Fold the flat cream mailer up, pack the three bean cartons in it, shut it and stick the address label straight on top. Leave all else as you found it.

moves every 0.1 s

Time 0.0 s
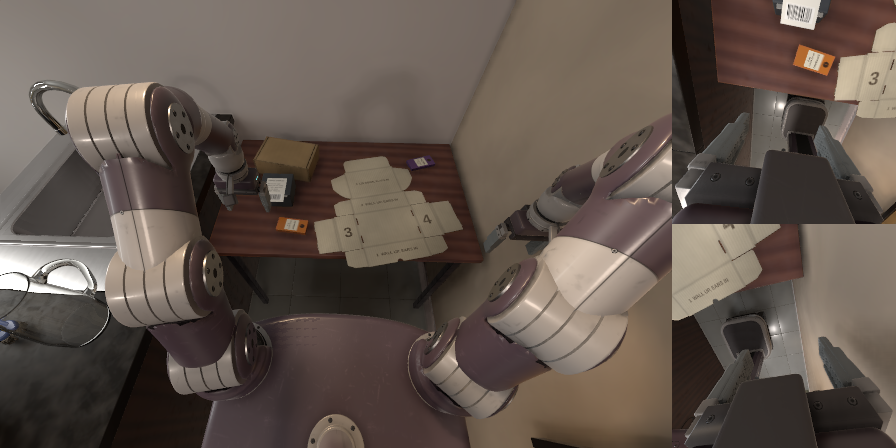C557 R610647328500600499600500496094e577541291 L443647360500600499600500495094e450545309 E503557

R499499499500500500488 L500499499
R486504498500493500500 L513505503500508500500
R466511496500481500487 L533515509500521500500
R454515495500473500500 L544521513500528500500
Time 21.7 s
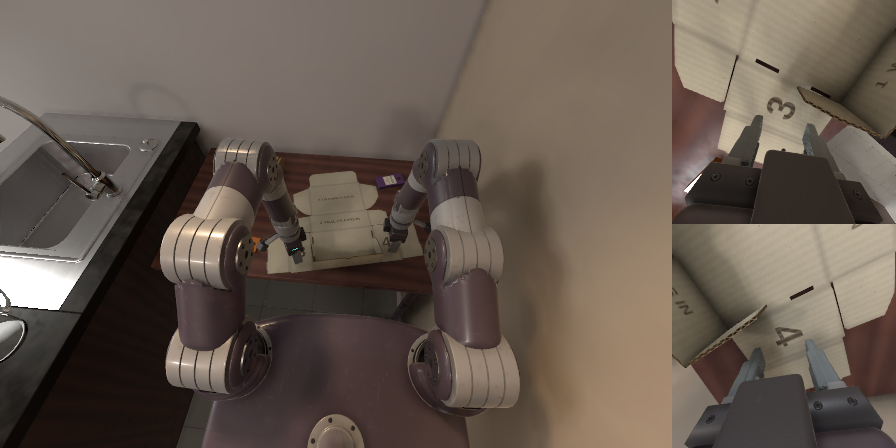C557 R552704367500600500517500598046e552584336 L466704355501600500544500410046e465581332 E503557

R508496527501530500500 L485496524500470501500
R505497525501530500488 L488497522500471500488
R504498523500530500500 L490498521501470500500
R502499521500530500490 L492498521501470501489
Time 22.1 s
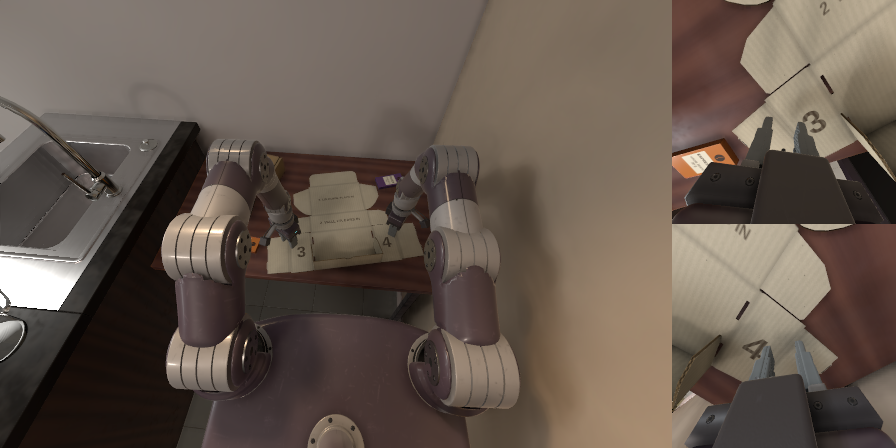C557 R555703378500600500560500580022e554588338 L461703365500600500580500439022e460583334 E503557

R501499521500529500500 L493499520500471500500
R500499521500529500490 L494499520500471500491
R500499521501530500500 L494499519500470500500
R500499520501529500488 L494499519501471500488
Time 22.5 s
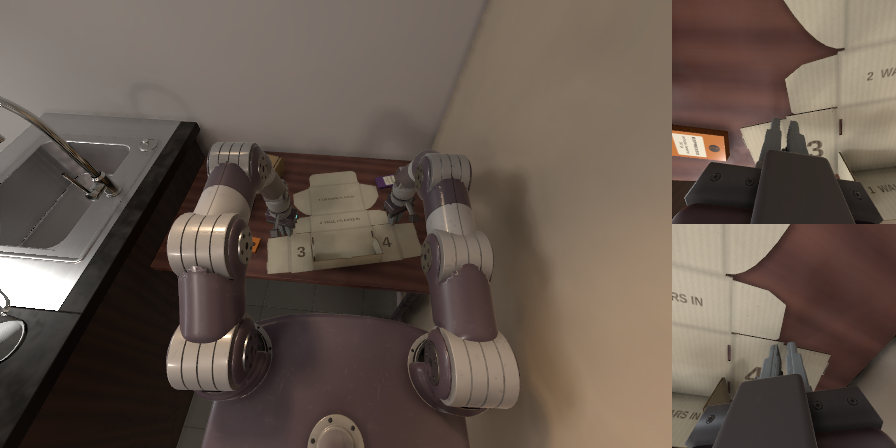C557 R555703387500600500589500545000e554595339 L458703374500600500598500481000e458586337 E503557

R500501518500527500500 L495501518501473500500
R501502515500523500500 L496503515500477500500
R501506510501517500500 L497505510500483500500
R500510505501510500500 L498509505501490500500
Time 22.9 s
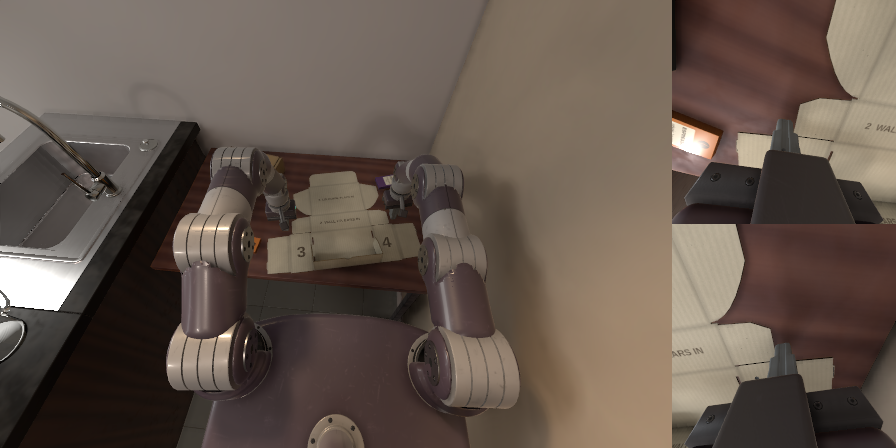C557 R555706393500600500599500516000e554603340 L457705380500600499599500512000e457591339 E503557

R500512502 L499512502
R500512500 L499512500
R500507499 L500507499
R500504499 L500502499
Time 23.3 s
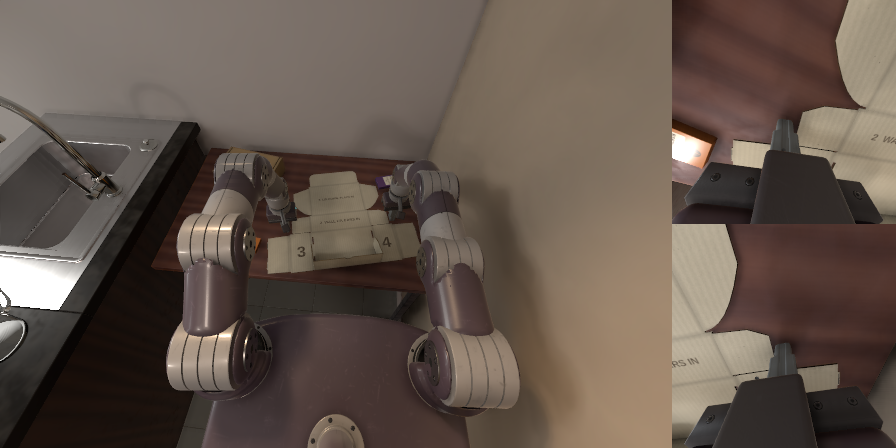C557 R555709395500600500599500514000e554608341 L456709381500600500599500514000e457595341 E503557

R500504499500500500500
hold
L501501499
R498503500 L504501500500501501500
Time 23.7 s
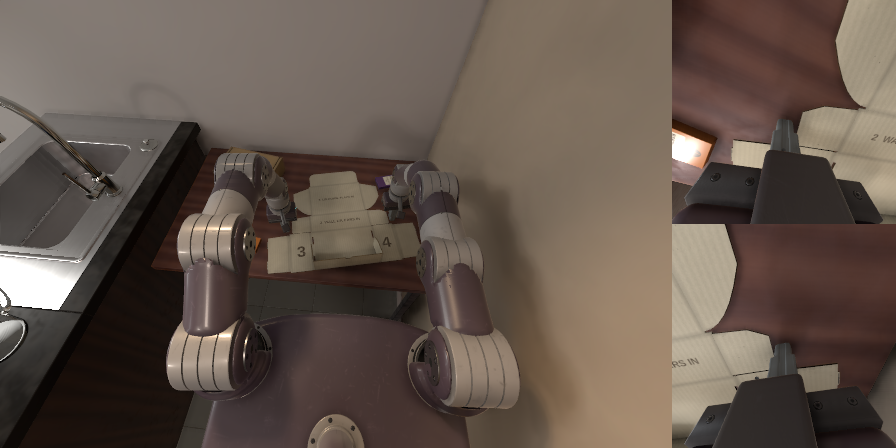C557 R555709395501600499599500514000e554608341 L457709382500600500599500513000e457595341 E503557

R497503501 L508501502500502502500
R495502501 L511500503500502502500
R494501502 L511499503500502501500
L506495502503502501500
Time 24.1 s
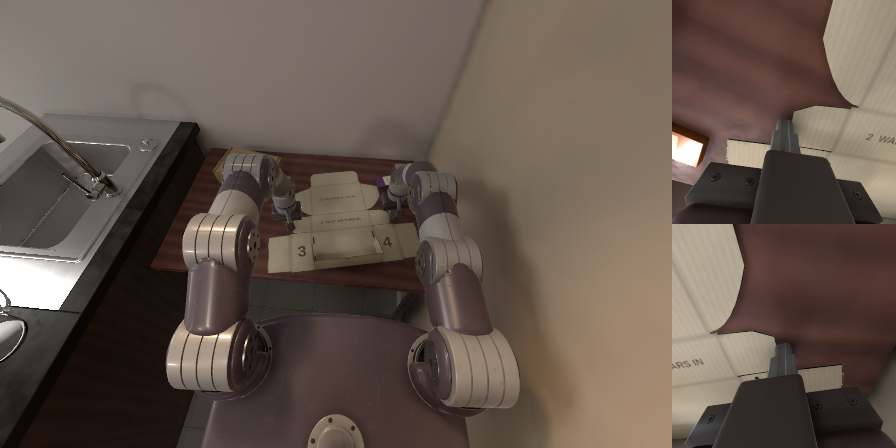C557 R554709395501600499599499514000e553608341 L460709382496600500599503511000e460596341 E503557

L503490501507501501500
L505486500513501501500
L507483501517501501500
L510481500512501499500
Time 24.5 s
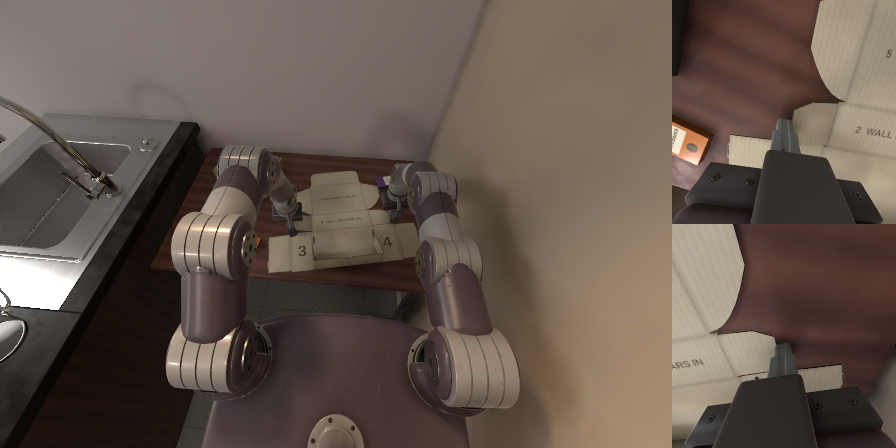C557 R554709395501600499599499514000e553608341 L461703383494598519599504511000e462588337 E503557

L512482500
L514484501500501498500
L516486501
L520489502499500498500
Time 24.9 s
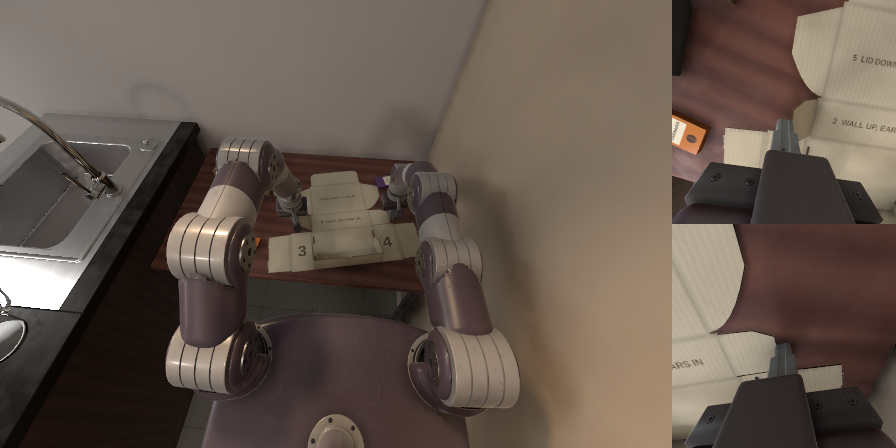C557 R554709395501600500599499514000e553609341 L467695384495598520599503511000e465582335 E503557

L524494502497499497500
L527501503494498497500
L529502504491498498500
L528507502490499498500
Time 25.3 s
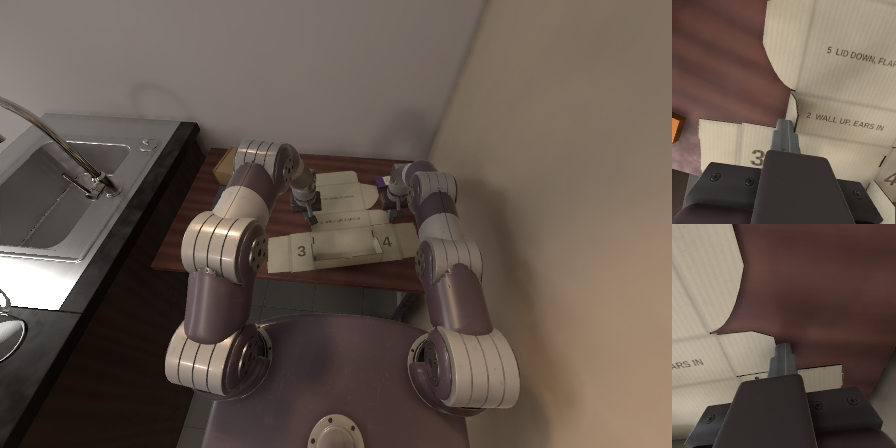C557 R554709395501600499599499514000e553608341 L479696385498600509599501513000e471584336 E503557

L525512502490500498500
L519514502493500499500
L513514501497500499500
L509514501499500499500
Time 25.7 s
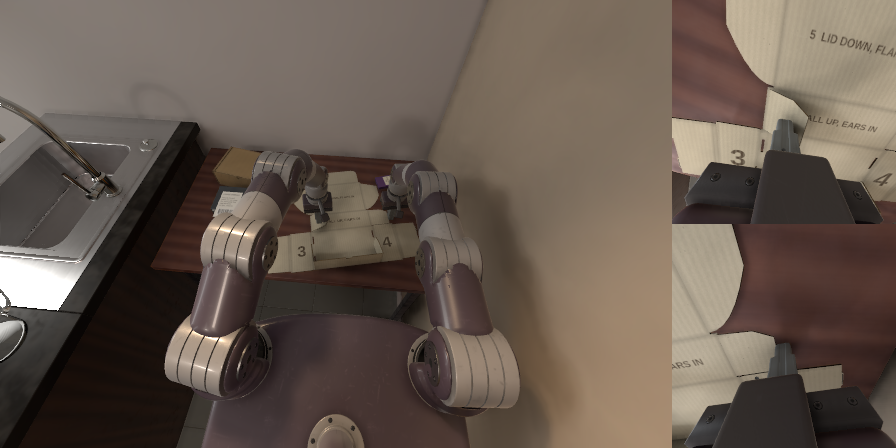C557 R554709395501600499599499514000e553608341 L487702386499600500599501513000e475594339 E503557

L506513500
L504514500
R497501500 L503515500
R495498499501498499500 L501509500
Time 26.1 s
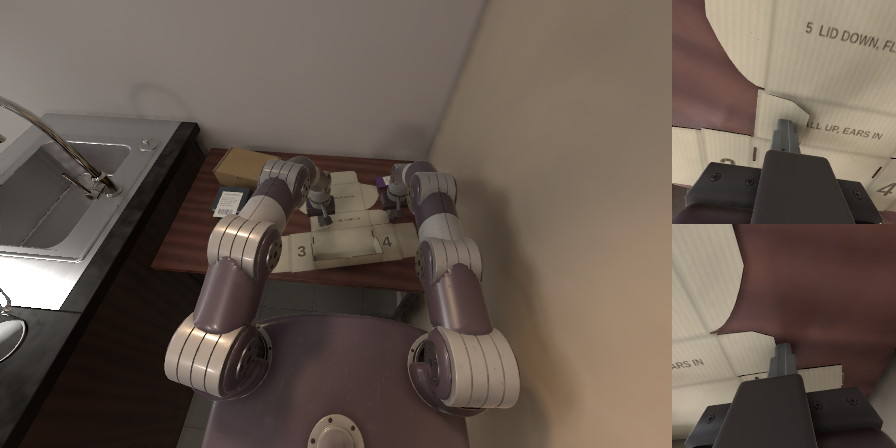C557 R554709396501600500599499514000e553609342 L489707387499600500599501513000e477600340 E503557

R493495499502497498500
R492491499509497500500
R491487499515498503500
R490483497513499503500 L501507499
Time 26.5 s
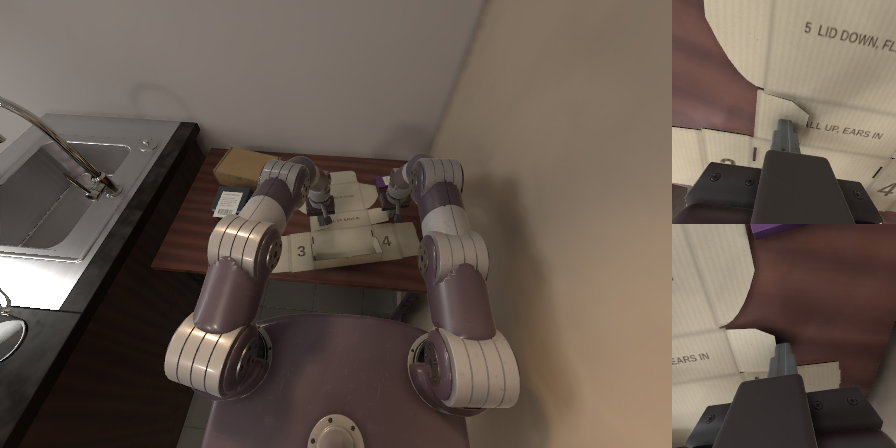C557 R552704396502599516599496516000e551598341 L488707387499600500599501513000e476600340 E503557

R488481496508499503500
R485483496503499503500
R483485496
R480488496498499502500
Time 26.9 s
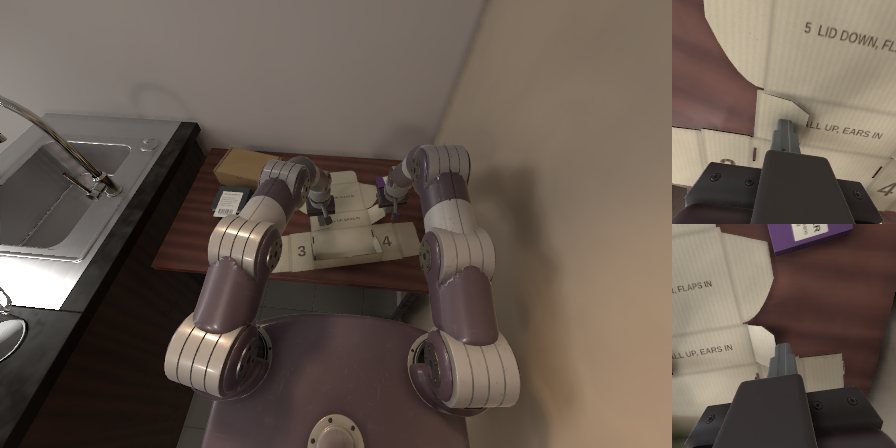C557 R547696395499598521599497516000e550588339 L489707387499600500599501513000e477600341 E503557

R477492495497500502500
R472498495495501501500
R470501496493502501500
R469505496490501500500
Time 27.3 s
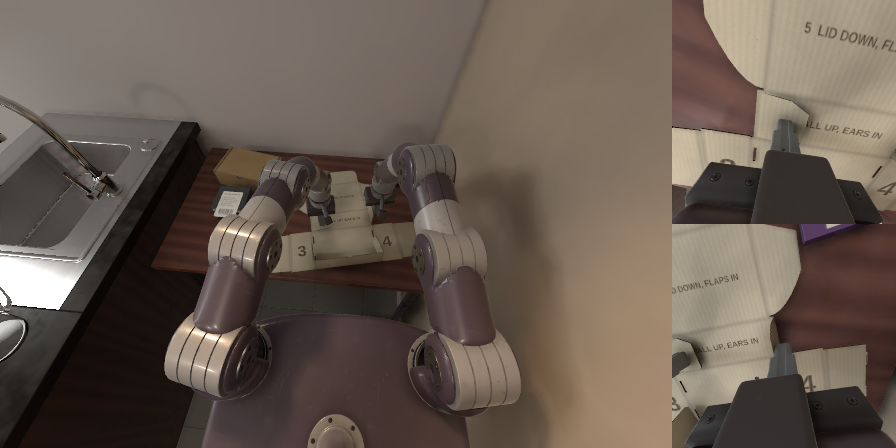C557 R536695393499599513599499513000e544588338 L489707387500600500599500513000e477600340 E503557

R470510495488500499500
R476514496490500499500
R483516498494500500500
R489516499
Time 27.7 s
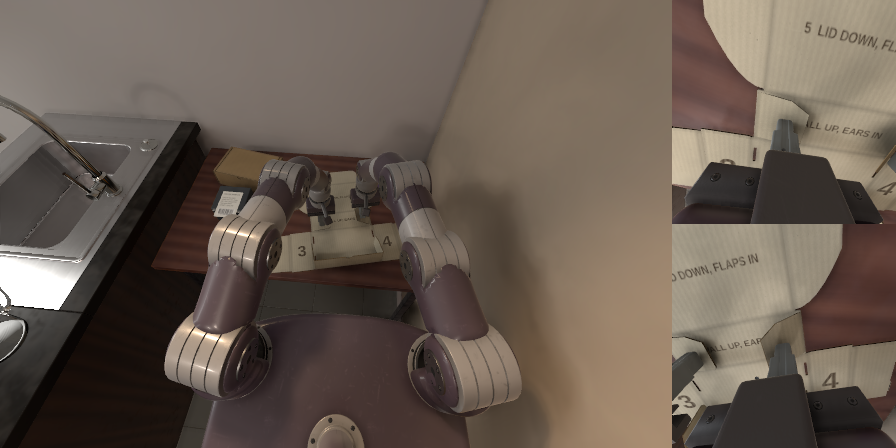C557 R527701392501600500599499514000e537600340 L489707387500600500599500513000e477600340 E503557

R493514499
R495514499
R495513499
R497507499
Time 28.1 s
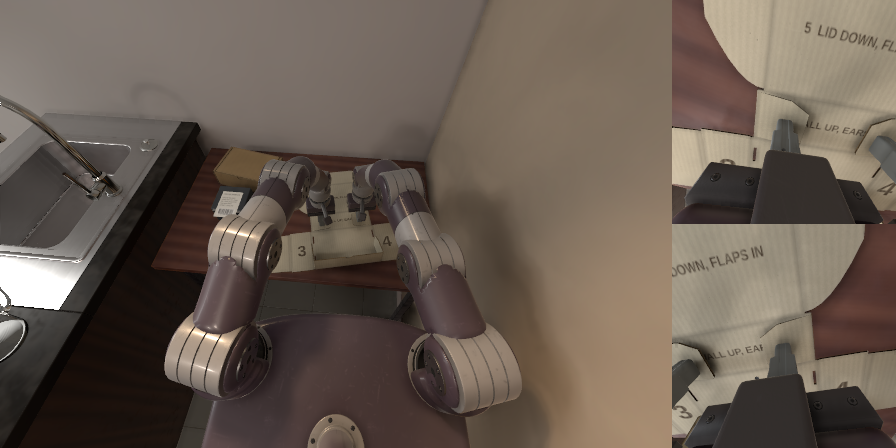C557 R524706392500600500599500514000e535605340 L489707387500600500599500513000e477600341 E503557

hold
hold
R505492500 L496494498
R510480501 L490481497
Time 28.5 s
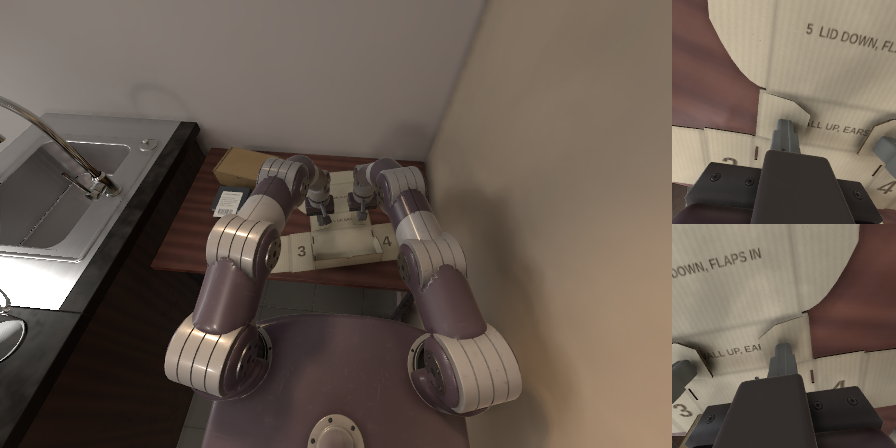C557 R525704391500600500599500513000e535604339 L488705386500600500599500513000e477599339 E503557

R513471501 L486471497
R514469500 L486467497
R513470499 L486468496
R512473504501500500500 L491471495500500500538
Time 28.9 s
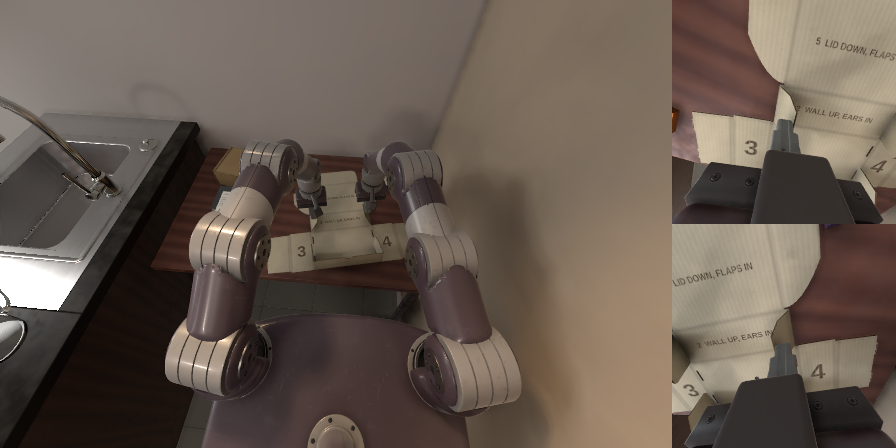C557 R531691392500600501599500514000e539592338 L482692385500600501599500513000e473586337 E503557

R507482523506500501500 L514483485
R503493540511500501500 L539497472500500500540
R501506538512500501500 L545510464499500500534
R500515527510500501500 L539520461499500500540
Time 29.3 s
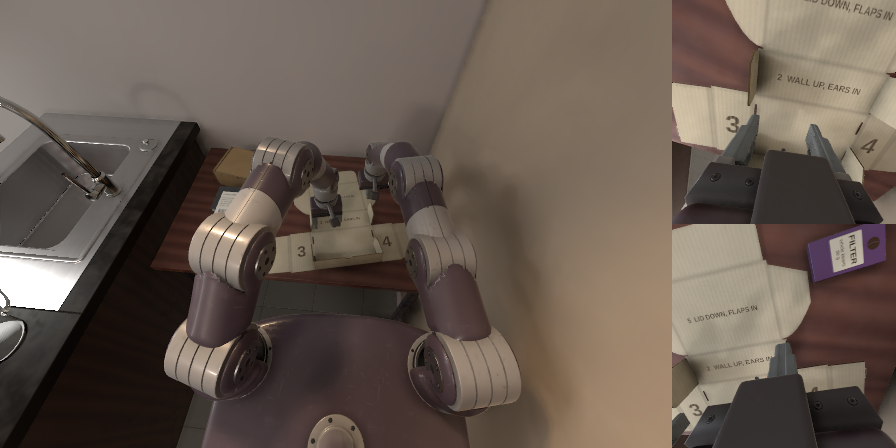C557 R532691407498599514599500514000e541596339 L496692373500600500599500513081e480581332 E503557

R499523515507500501500 L532529459500500500524
R499528505505500501500 L526533461500500500511
R499519501 L516529474
L507522488
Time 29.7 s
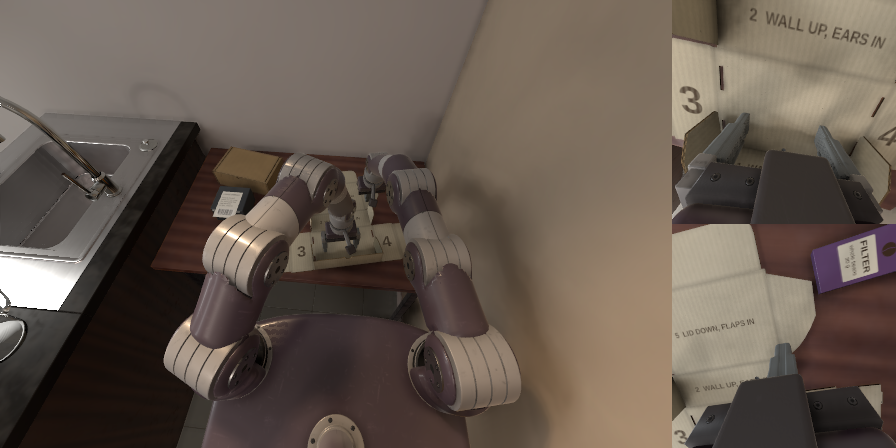C557 R532699410497598520599500514000e541606340 L506705360499600500599501513094e490587328 E503557

L502518495500500499500
L500515498
L499510499
hold
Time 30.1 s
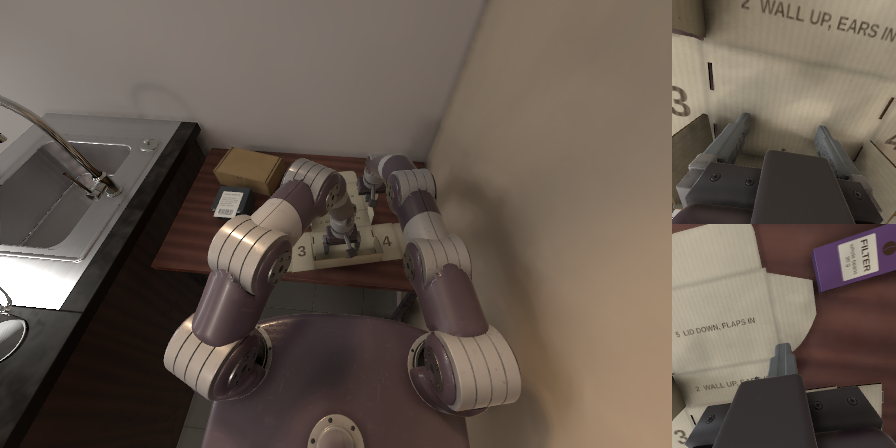C557 R532699410497598520599500514000e541606341 L507708360500600500599500513093e491591330 E503557

hold
hold
R501501492
R503501484
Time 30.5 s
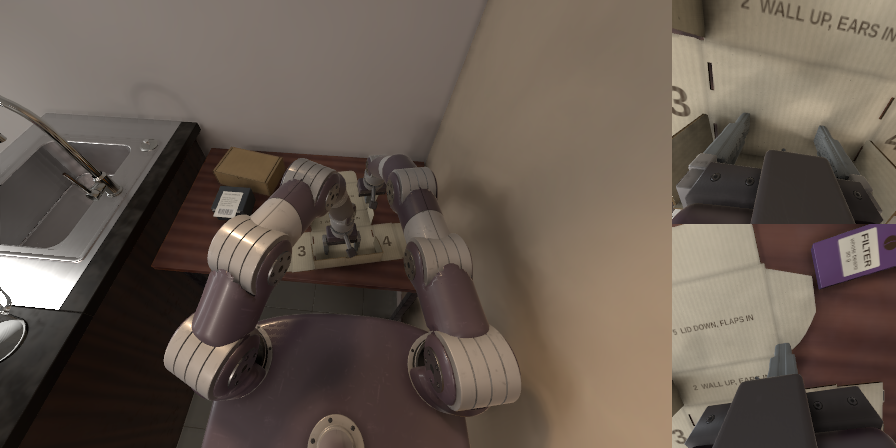C557 R532700408497598520599500514000e541605341 L507708360500600500599500513093e491591330 E503557

R503492482
R503482480
R504481473
R504484467497500499500
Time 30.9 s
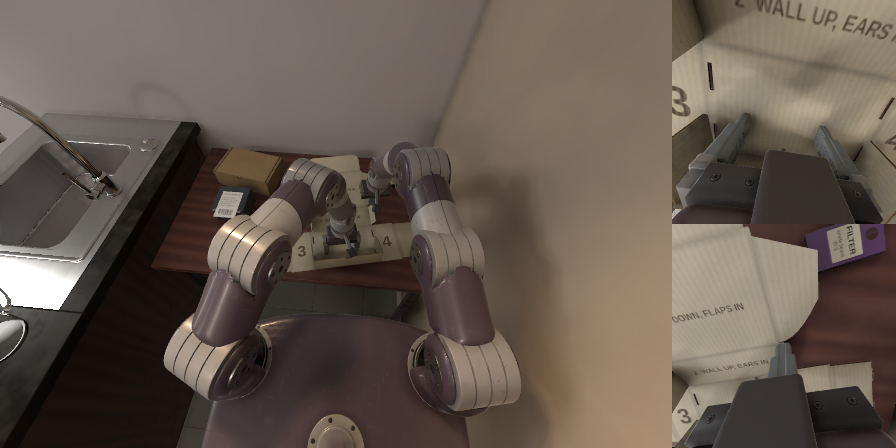C557 R534692400497597523599500514000e542590338 L507708360500600500599500513093e491591330 E503557

R505490463495500499500
R505497462494500499500
R505505464493500499500
R504510469492500499500
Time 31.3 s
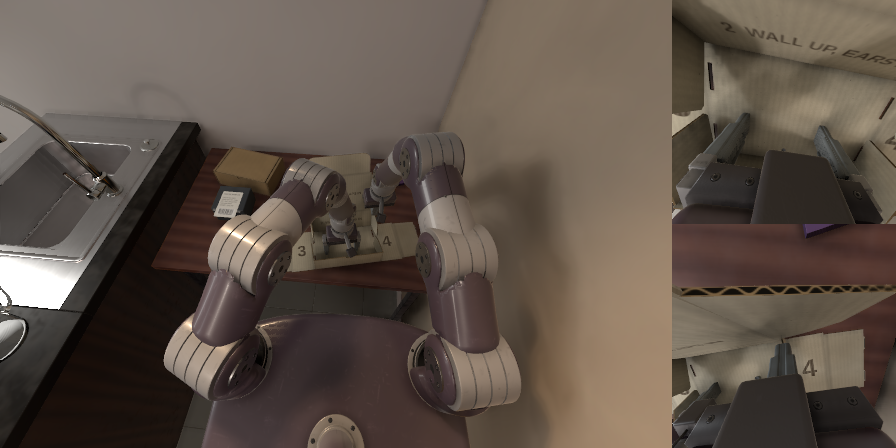C557 R536689386498599517599500514000e542578335 L507708361500600500599500513093e491591331 E503557

R503515477492500499500
R502517486492500499500
R501515492
R500513497497500500500
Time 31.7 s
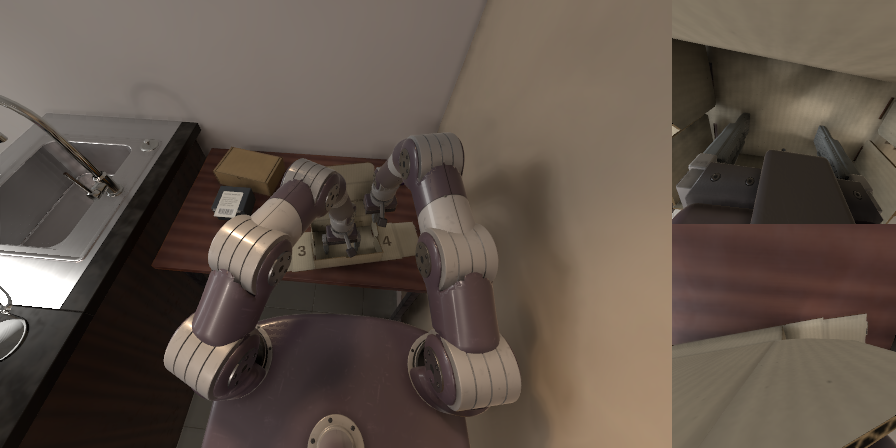C557 R536691382499600510599500514000e542579336 L507708361500600500599500513093e491591331 E503557

hold
hold
L494485500500500500486
L488461500500500500460
R500512498 L481449503500500500460
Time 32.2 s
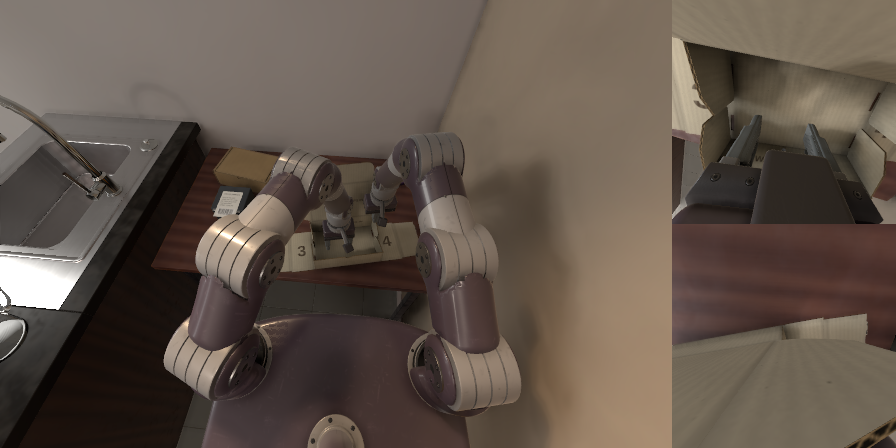C557 R536691381499600509599500514000e542579335 L503697360500600501599500513052e489583329 E503557

L472453503500500500462
L461468501
L450484499499500501489
L444495498
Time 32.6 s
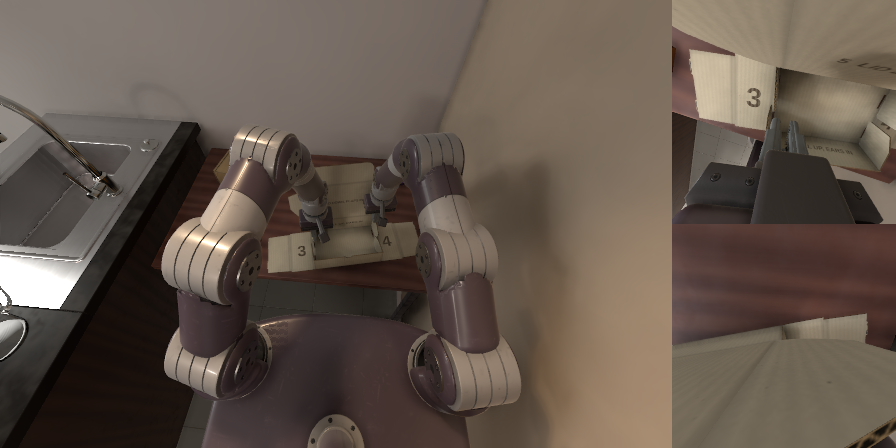C557 R536691381499600509599500514000e542579335 L485686360500600501599500513012e477570326 E503557

L441501498499499501488
L442509496
L444517495500500501500
L446523494
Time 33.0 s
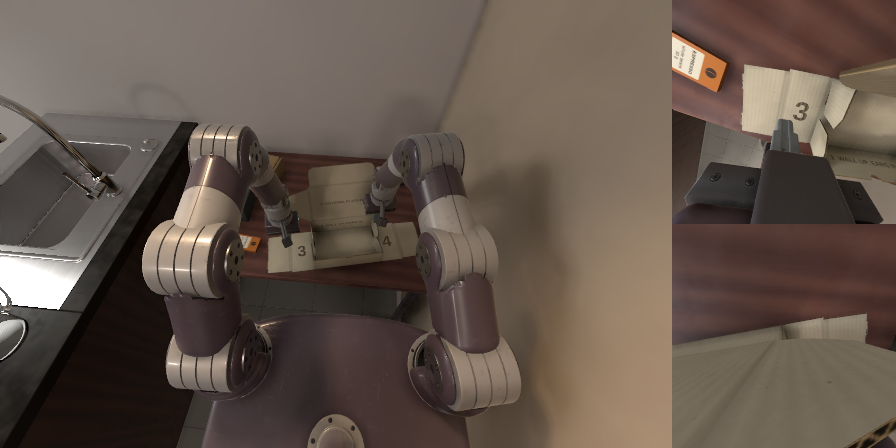C557 R536691381499600509599500514000e543579335 L460691358501600500599499514000e461570329 E503557

L448527493
L452527494
L458527495
L473522497
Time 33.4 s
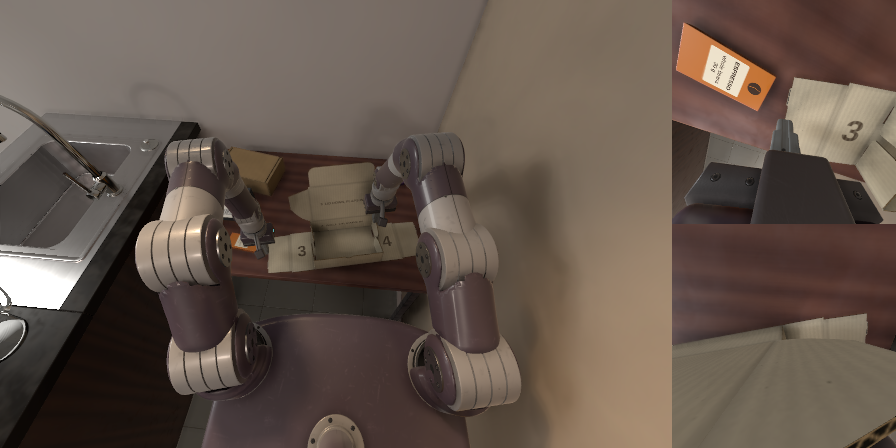C557 R536691381499600509599500514000e543579335 L441703355501600500599499514000e447579332 E503557

L487517498
L496515500
L499514500
L500508500
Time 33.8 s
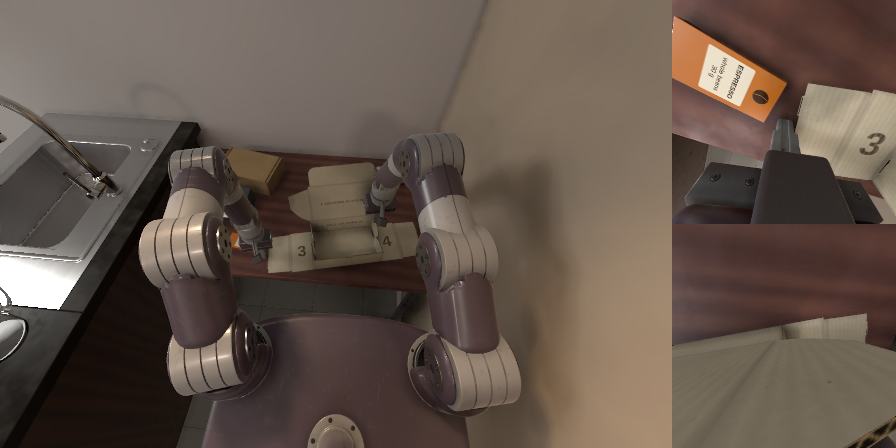C557 R536691381499600509599500514000e543579335 L439709355500600500599500514000e444586334 E503557

hold
hold
L505500501500502501500
L510500501500504503500
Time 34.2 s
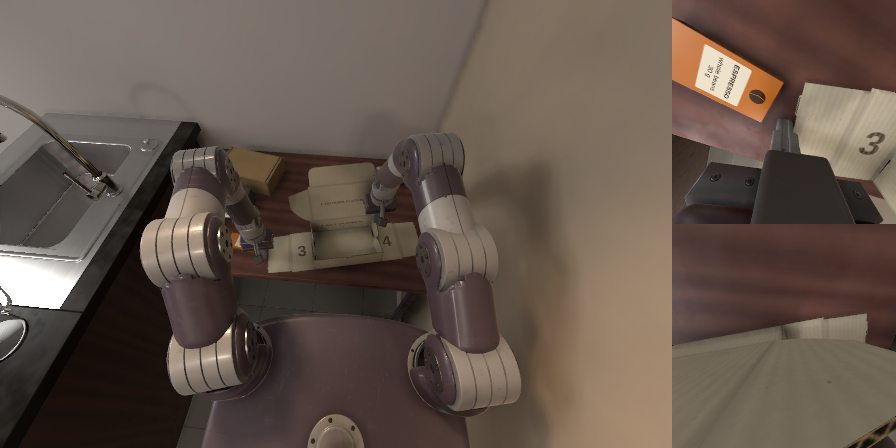C557 R537691381499600509599500514000e543579335 L440709355499600500599501512000e445586334 E503557

L508500501
L504499501
L503495502502500499500
L504491502506501499500
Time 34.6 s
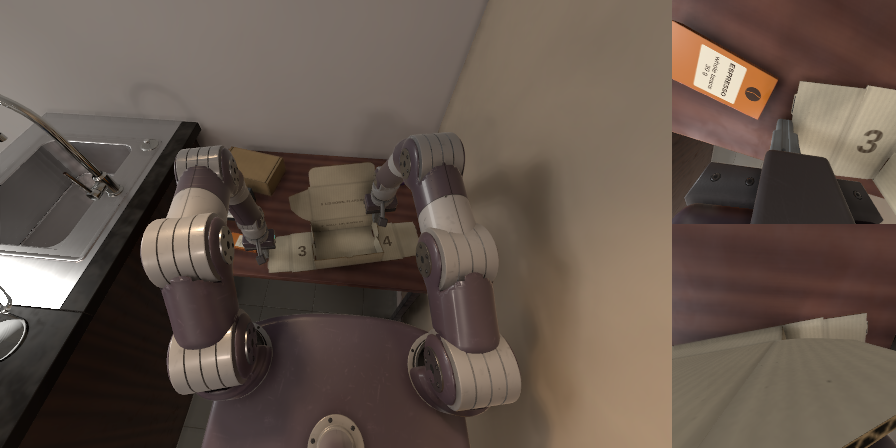C557 R537691381499600509599499513000e543579335 L442708355497600502599503511000e447585334 E503557

L504491502511501500500
L506493502514501501500
L507494502515501501500
L508493501517501500500
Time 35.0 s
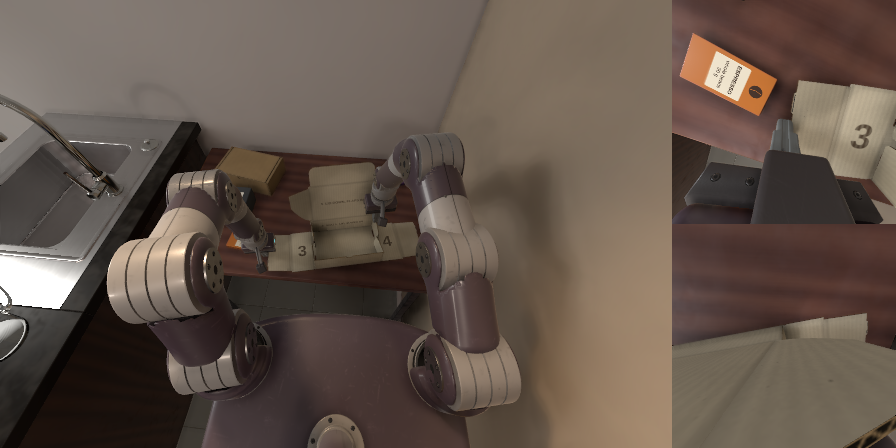C557 R537691382499600509599499513000e543579335 L442704356495597523599502511000e449584319 E503557

L510491502521501498500
Re499510503 L510489503523500495500e498498479
Re499510502 L511488503517499486500e484490509
Re499509501 L515488504510499478500e475489520
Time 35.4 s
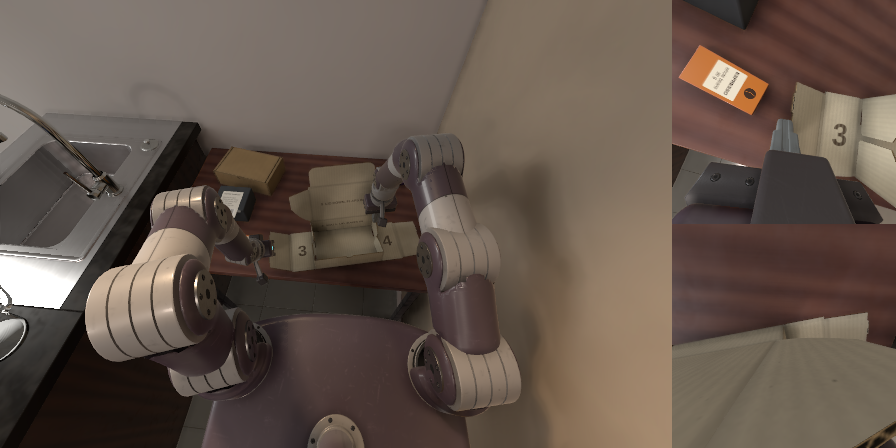C557 R536691382499600510599499514000e543579335 L445699356507587549598486511000e448584310 E503557

Re500510502 L521489504505498476500e479494518
L526491504502498479500
L528495504501499488500
L526496504500500496516
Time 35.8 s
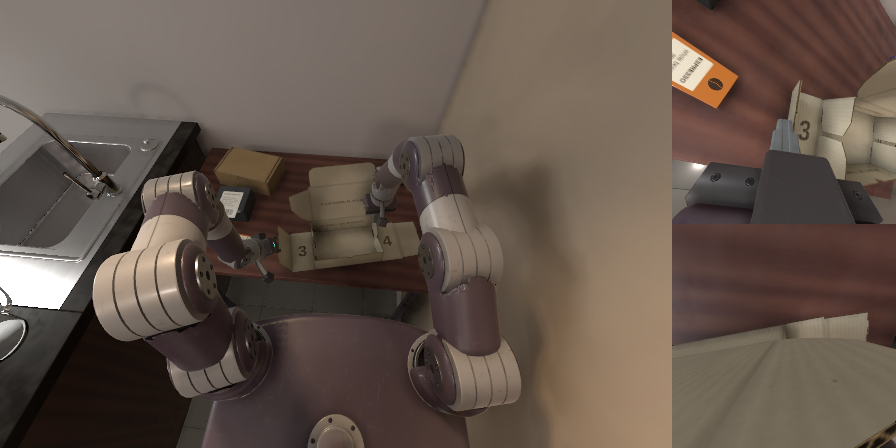C557 R537691381499600509599499514000e543579334 L455696357525581553592463513000e444582315 E503557

L520489503500500497500
L514483502501501495540
L512484503501501493528
L513487503501500491528
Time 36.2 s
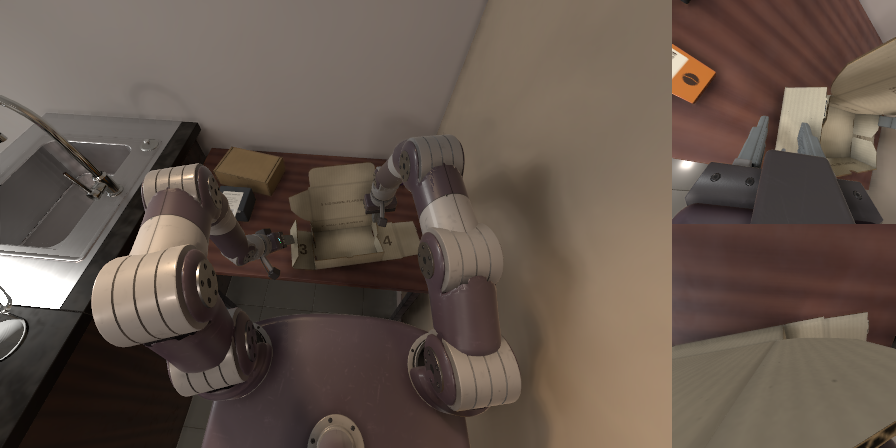C557 R536691381499600509599499514000e543579335 L461689358532578553589456513058e446577314 E503557

L518491504501500491500
L523495505501500491506
L530499505501500492500
L535501505501500494488
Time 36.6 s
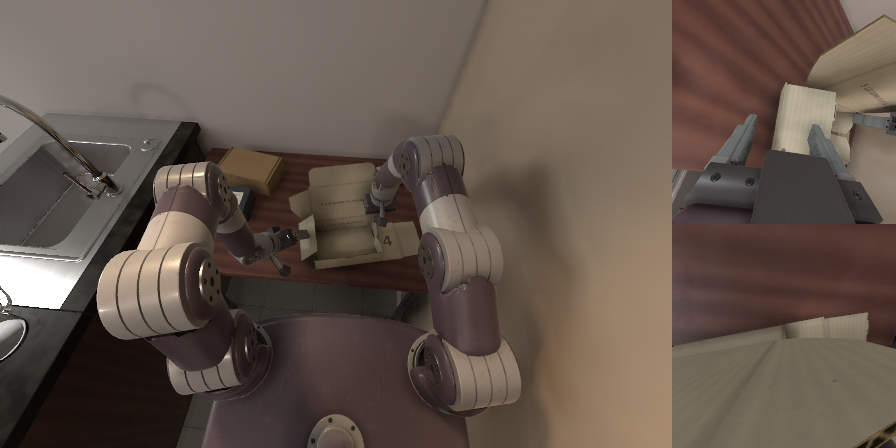C557 R536691381499600509599499514000e543579334 L473688360541573555582445512074e449577316 E503557

L542502506501501496500
L544504506500501501500
L529507505498500514500
L511510503497500525495
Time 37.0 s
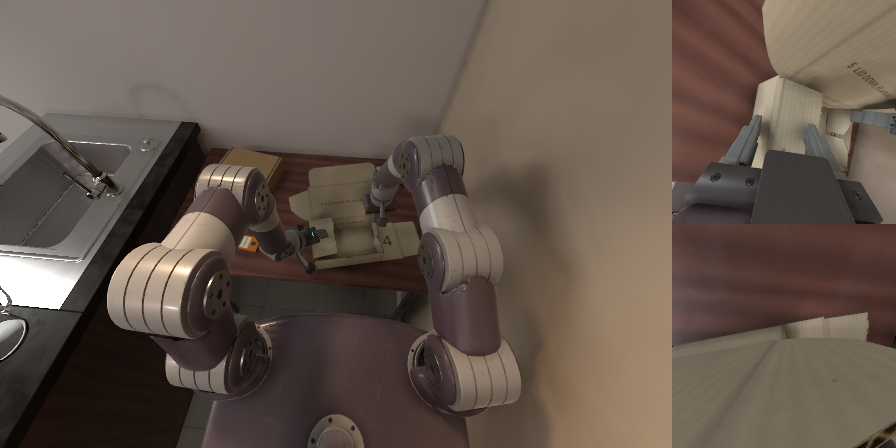C557 R536691381499600509599499514000e543579334 L487690362532578554588455513057e464578316 E503557

L503510501497500527500
L502510501496500525500
L502511501496500522500
L500512500497500519489
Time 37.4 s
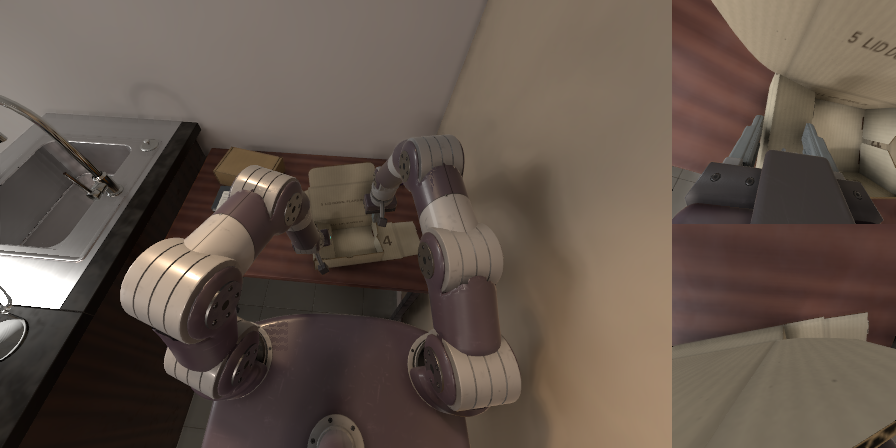C557 R536691381499600510599499514000e543579335 L488694362503587550598489514047e477578314 E503557

L496513499497500514500
L496514499498500508492
L495518500500500504494
L495522501500500501492
